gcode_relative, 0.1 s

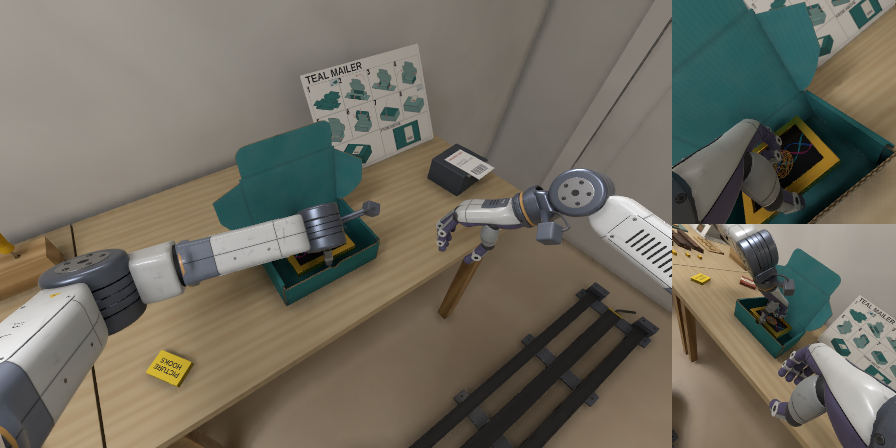R 515 -232 145, -9 17 -98, 57 81 9, 35, tips 15 22 125, 21 72 125, 4 72 126, -13 73 122, -28 75 109. L 599 35 59, 7 -9 -99, -92 -40 -3, 66, tips 13 2 124, 20 -41 64, 2 -116 125, -15 -113 119, -21 -38 55. Base. Head 0 48. Camera 129 0 651, 67 0 -74, 0 -100 0

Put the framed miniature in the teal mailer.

T1 G91 G1 X0.0 Y0.0 Z0.0 A0.0 B0.0 C0.0 S35.3
T2 G91 G1 X-0.4 Y0.2 Z-8.6 A0.0 B0.0 C0.0 S51.5
